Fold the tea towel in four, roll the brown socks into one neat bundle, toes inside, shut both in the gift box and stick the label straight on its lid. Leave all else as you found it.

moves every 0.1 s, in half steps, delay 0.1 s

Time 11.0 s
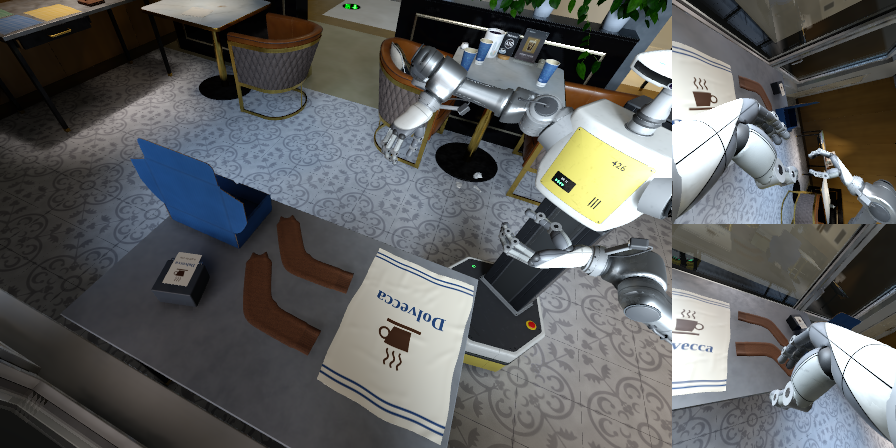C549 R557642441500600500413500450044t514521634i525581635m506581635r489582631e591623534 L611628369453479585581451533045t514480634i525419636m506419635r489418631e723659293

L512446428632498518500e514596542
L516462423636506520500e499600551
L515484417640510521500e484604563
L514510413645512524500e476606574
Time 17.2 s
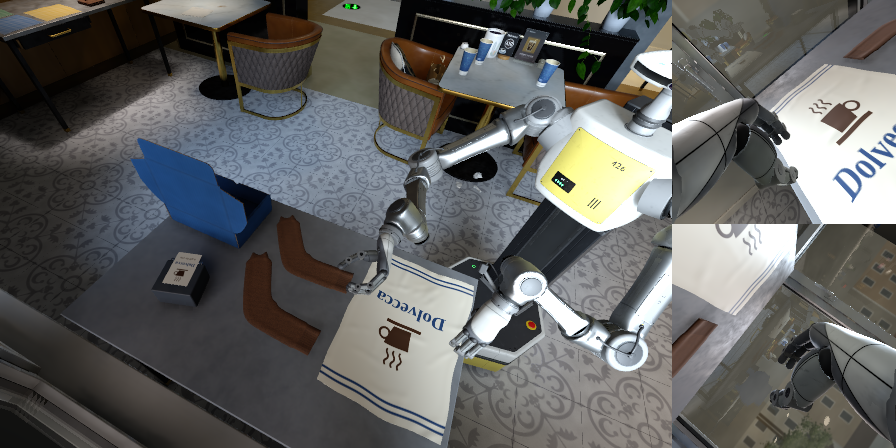C549 R520680354409530471534513407044t514521634i525581635m506581635r489582631e591673468 L598710335492599507564500577045t514480634i525419636m506419635r489418631e695698328

R575486415497510418500e491426406
R574498439501512421500e494430426
R543532490505518423500e494450458
R504568544510528424500e493472491
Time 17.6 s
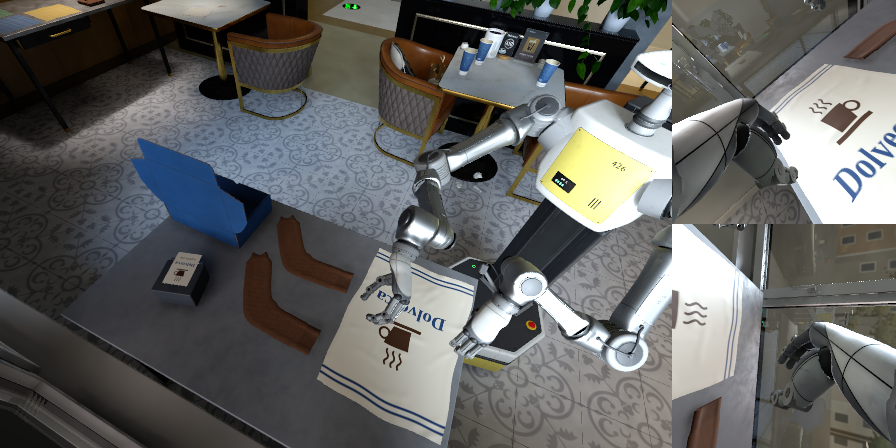C549 R534682340434572477528495404044t514521634i525581635m506581635r489582631e589663455 L598710335492599507564500577045t514480634i525419636m506419635r489418631e695698328

R478588578510534428500e491490511
R477582584509536436500e492496517
R484566577506532443500e492496517
R493548564506528453500e496496513
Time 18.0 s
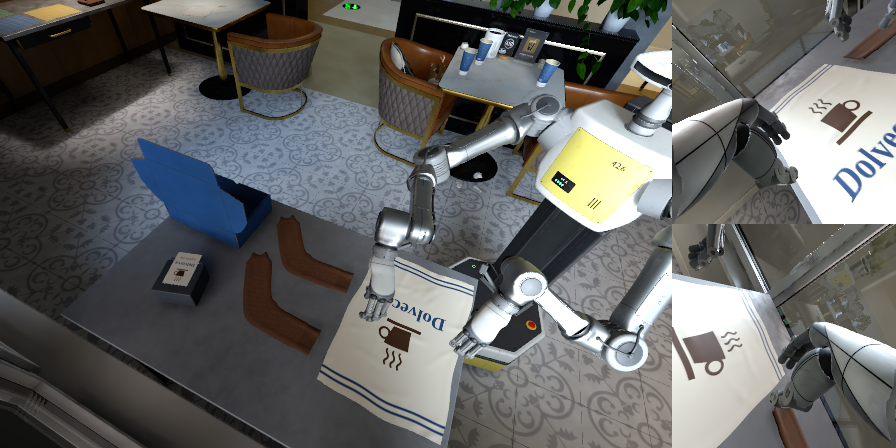C549 R534702355481598494498494400044t514521634i525581635m506581635r489582631e587660458 L598710335492599507564500577045t514480634i525419636m506419635r489418631e695698328

R497536551505522461500e499498506
R499524538504518471500e498496500
R502516526501512480500e498496498
R502506514501506490500
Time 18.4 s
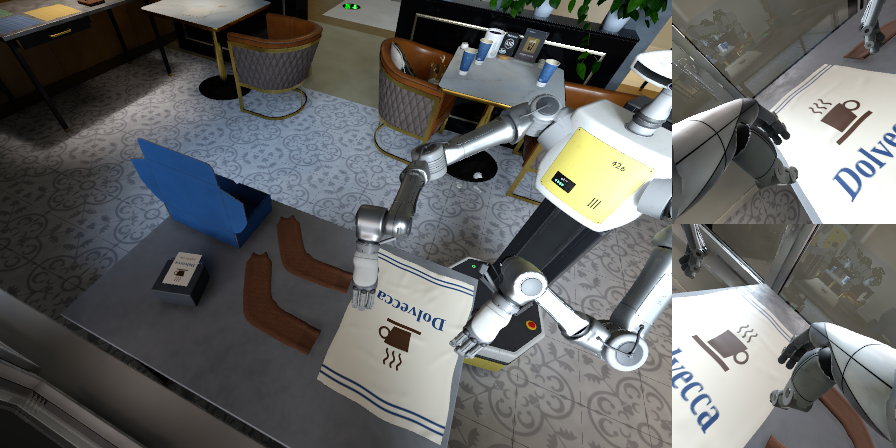C549 R534709364507600498481499402044t514521634i525581635m506581635r489582631e586660461 L598710335492599507564500577045t514480634i525419636m506419635r489418631e695698328

hold
hold
R504498501
hold
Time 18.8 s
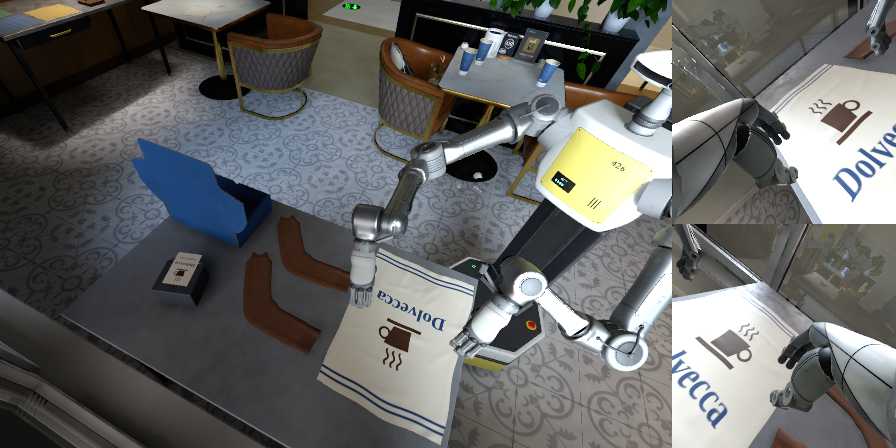C549 R534710365510599498480500402044t514521634i525581635m506581635r489582631e586659461 L598710335492599507564500577045t514480634i525419636m506419635r489418631e695698328

R503506504 L500506502
R500534502 L500534502
R500562502 L498562502
R502572502 L498574502
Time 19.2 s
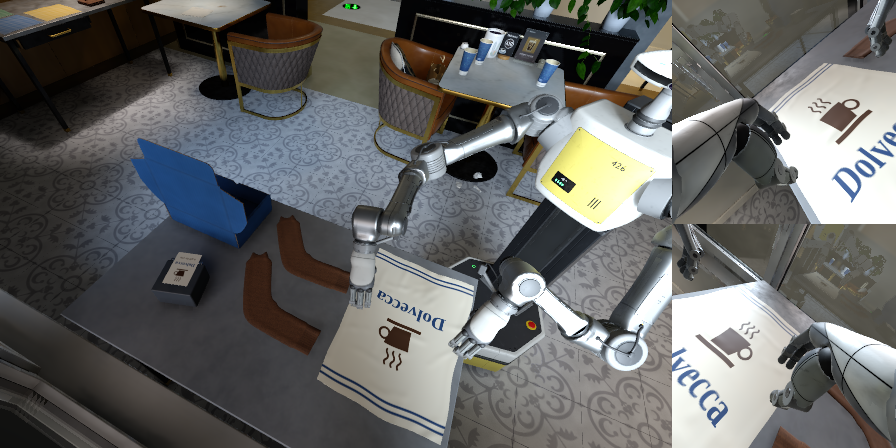C549 R534713366510599498480500402044t514521634i525581635m506581635r489582631e587661461 L598713335492599507564500577045t514480634i525419636m506419635r489418631e696699329

R503568504 L500570502
R504556501 L502556502
R502542502 L502544502
R504532501 L500532502e504504501
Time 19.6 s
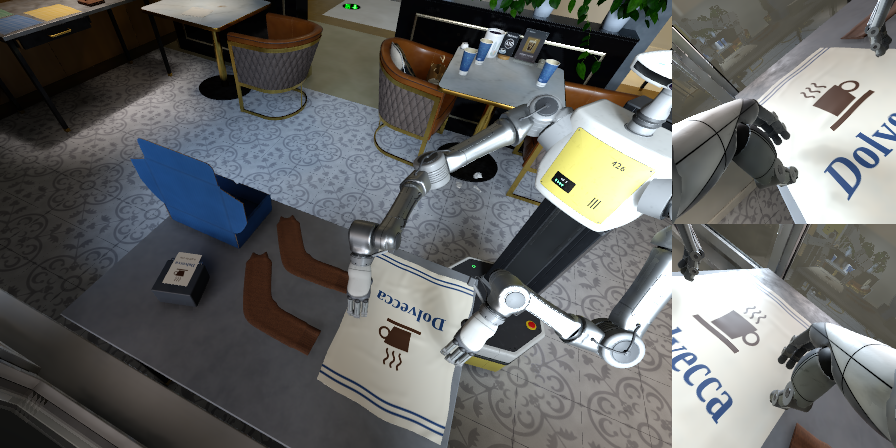C549 R534729366511599498480500402044t514521634i525581635m506581635r489582631e591667455 L597729335492599507564500577045t514480634i525419636m506419635r489418631e701705332

R503524504 L502526502
R505514503 L502514502
Rm500501501
Rt500499500 Lm500500501
